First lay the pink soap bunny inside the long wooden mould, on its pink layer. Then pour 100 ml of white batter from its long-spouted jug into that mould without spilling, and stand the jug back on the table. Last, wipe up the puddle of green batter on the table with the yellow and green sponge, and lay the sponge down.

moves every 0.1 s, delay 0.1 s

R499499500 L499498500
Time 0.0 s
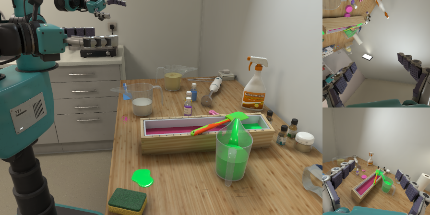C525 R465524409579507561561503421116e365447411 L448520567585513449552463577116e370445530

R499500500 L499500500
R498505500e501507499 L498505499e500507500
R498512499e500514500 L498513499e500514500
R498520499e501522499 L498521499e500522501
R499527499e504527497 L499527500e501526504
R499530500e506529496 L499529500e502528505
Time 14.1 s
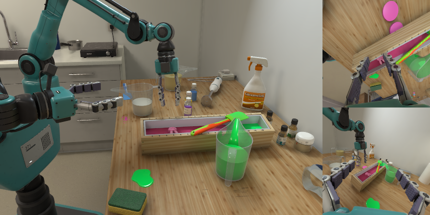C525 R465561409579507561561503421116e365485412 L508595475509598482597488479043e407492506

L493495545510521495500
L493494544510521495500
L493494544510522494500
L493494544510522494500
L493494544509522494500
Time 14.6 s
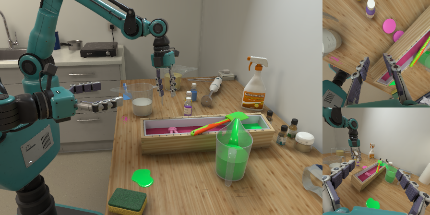C525 R465561409579507561561503421116e365485411 L505593494513599492584485448043e401489510

L493494545509521494500
L493494545509521494500
L493494544510521494500
L493495544510522495500
L493495544510522495500
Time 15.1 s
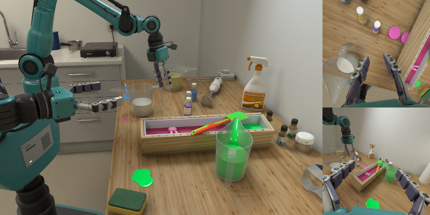C525 R465561409579507561561503421116e365485411 L503592513520598500562487422043e394486514

L493495544510522494500
L493496544510521494500
L493498543510521494503
L494502537508518495500
L495504529506514496500
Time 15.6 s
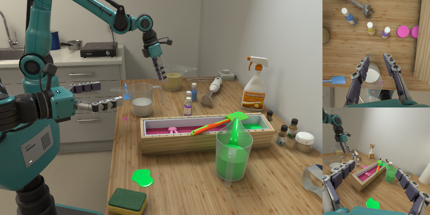C525 R465561409579507561561503421116e365485411 L500590532529595505533495406043e388484517

L497503517504508498500
hold
hold
L499499500
hold
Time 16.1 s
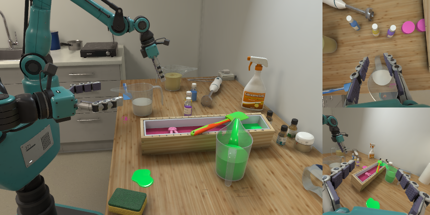C525 R465561409579507561561503421116e365485411 L499592539533594507520500402046e387484518

hold
hold
hold
hold
hold
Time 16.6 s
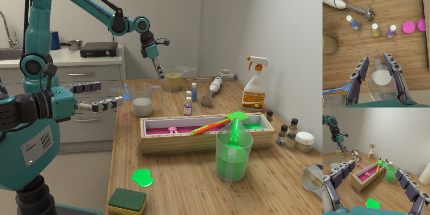C525 R465561409579507561561503421116e365485411 L499592539533594507520500402046e388484518

hold
L498498499
hold
hold
hold
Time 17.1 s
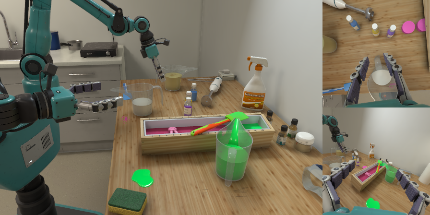C525 R465561409579507561561503421116e365485411 L499592539533594507520500402046e387484518

hold
L499513501
L499526502500499500500
L499537502
L499539501500499500500
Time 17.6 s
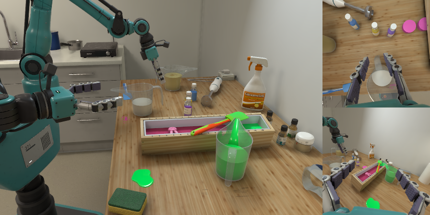C525 R465561409579507561561503421116e365485411 L499596539533594507521500402046e390485519

L498538500
L498534500
L498525500
L499516500
L499507500
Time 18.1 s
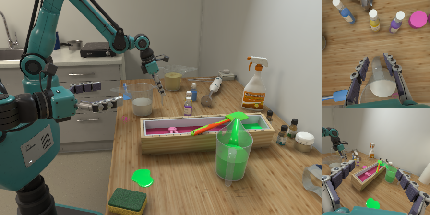C525 R465561409579507561561503421116e365485412 L499612540534594507522500402046e401489521

hold
hold
hold
L499499500500500500460
L499499500500500500460
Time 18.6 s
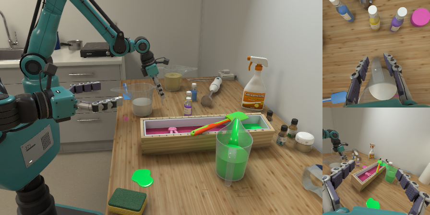C525 R465561409579507561561503421116e365485412 L499614539533594507522500402046e403490521

L499499500500500500460
L499498500500500500463
hold
hold
hold
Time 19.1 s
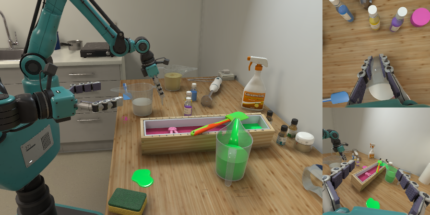C525 R465561409579507561561503421116e365485411 L499614539533594507522500402020e403490521

hold
L498488500
L498480500
L498476500
L498478500
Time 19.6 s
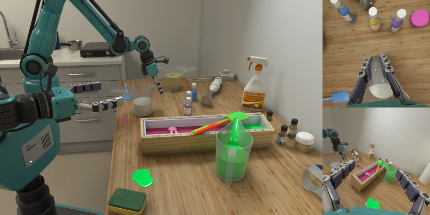C525 R465561409579507561561503421116e365485412 L499612540534594507522500402020e401489521

L499485500
hold
hold
hold
hold
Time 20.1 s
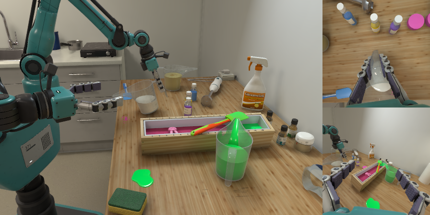C525 R465561409579507561561503421116e365485411 L499607540534594507522500402020e397487520

hold
hold
hold
hold
L498497500500500502500
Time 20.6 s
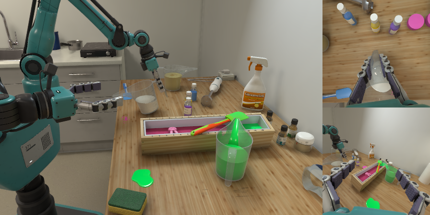C525 R465561409579507561561503421116e365485412 L499607540534594507522500402020e397487520

hold
hold
L502500500499500504500
L506504501498500508500
L509508502497500511500
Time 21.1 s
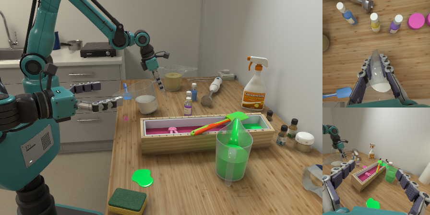C525 R465561409579507561561503421116e365485412 L499607540532594507522500402020e397487520

L511511503497500512500
L510512503497500512500
L509512503497500512500
L508511502498500511500
L507509502498500508500
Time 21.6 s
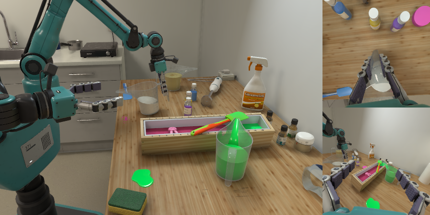C525 R465561409579507561561503421116e365485412 L504612541516599503522500402020e409493523

L504505501499500505500
L501503500500500501517
hold
hold
hold
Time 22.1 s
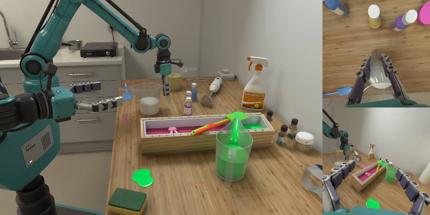C525 R465561409579507561561503421116e365485412 L506615541508600502522500402036e415497524

hold
hold
L499498500
hold
hold
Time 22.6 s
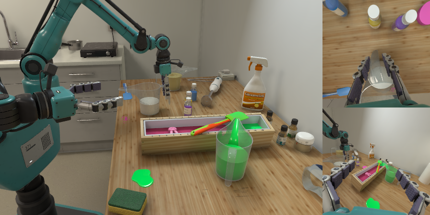C525 R465561409579507561561503421116e365485412 L506616541508600502522500402037e415497524

L497498500498500506500
L494498500497500511500
L493498500496499515500
L492498499496499517500
L492498499496499517500
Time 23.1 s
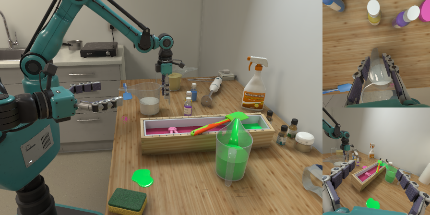C525 R465561409579507561561503421116e365485412 L504615541499600499522500402037e418499525

L492498499496499517500
L493498499497499514500
L494498499498500512500
hold
L497498499499500503500
